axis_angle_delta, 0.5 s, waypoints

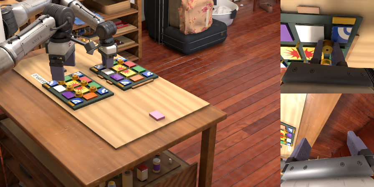R 460 -203 358, 0 0 -100, 0 -100 0, 94. L 414 486 48, 0 0 -100, -67 74 0, 24. Base. Camera 941 -1415 991, -17 85 -49, 98 19 -1

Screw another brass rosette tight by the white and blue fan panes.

right position: 0.0 0.1 0.0
left position: 0.1 0.1 0.1; rotation: 0.00 0.00 -1.00 38.6; gripper: 3.9
base: 0.0 0.0 0.0
